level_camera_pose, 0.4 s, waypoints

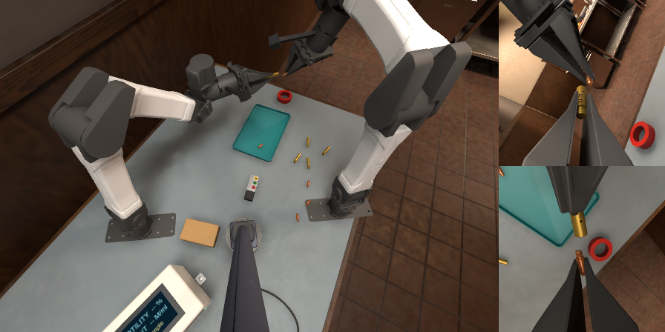R 113 398 520, -23 94 24, -46 -32 83, 6. L 56 394 493, 89 -1 45, 15 95 -29, 9. Camera 626, 0 88 47, 100 0 0
R528600380477594524454468583006 L514599373589499545515595471009

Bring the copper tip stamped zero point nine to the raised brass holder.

R527598380477594524455468583000 L514599373589499545515595471000
